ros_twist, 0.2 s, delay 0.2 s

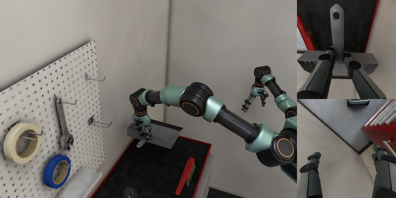R 658 -236 197, 0 0 -100, 0 100 0, 126, tips 0 -75 146, 12 74 147, -12 74 147. L 586 531 250, 11 -10 -99, 72 69 1, 15, tips 0 -4 151, 12 -35 158, -12 -36 158. Camera -437 937 1115, 79 -34 -51, -38 -92 1

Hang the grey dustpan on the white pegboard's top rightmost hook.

right_twist: {linear: {x: 0.000, y: 0.000, z: 0.000}, angular: {x: 0.00, y: 0.00, z: 0.00}}
right_gripper: {position: 0.126}
right_thumb: {thumb_x: 0.000, thumb_y: 0.000, thumb_z: 0.000}
right_index: {index_x: 0.000, index_y: 0.000, index_z: 0.000}
right_middle: {middle_x: 0.000, middle_y: 0.000, middle_z: 0.000}
left_twist: {linear: {x: -0.063, y: 0.028, z: 0.156}, angular: {x: 0.23, y: 0.00, z: -0.62}}
left_gripper: {position: 0.000}
left_thumb: {thumb_x: 0.000, thumb_y: 0.000, thumb_z: 0.000}
left_index: {index_x: 0.000, index_y: 0.000, index_z: 0.000}
left_middle: {middle_x: 0.000, middle_y: 0.000, middle_z: 0.000}
